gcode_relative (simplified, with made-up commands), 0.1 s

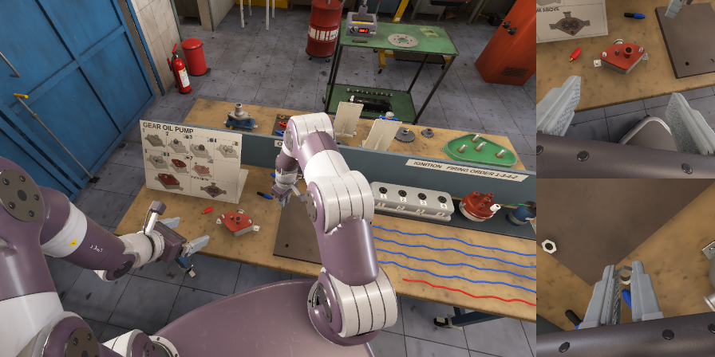R 488 -234 88, 1 0 -100, -48 88 -1, 16. L 358 94 283, 45 -51 -73, -75 -66 -1, 94. Base. Camera 13 -23 905, 58 -18 -79, -30 -95 0

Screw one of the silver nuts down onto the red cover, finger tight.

T1 G91 G1 X1.2 Y14.2 Z1.2 A-0.1 B0.1 C9.4 S9.3
